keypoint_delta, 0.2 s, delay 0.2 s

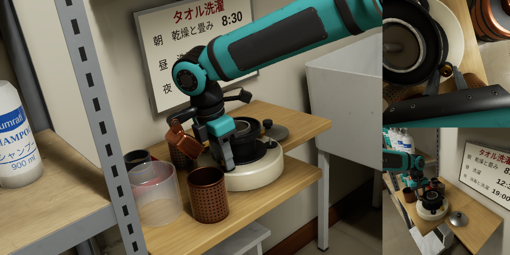R 5 446 807, 13 99 6, 46 0 -89, 31. Camera 518, -6 40 91, 99 16 0

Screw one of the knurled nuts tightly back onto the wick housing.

R516499493451500482504499552
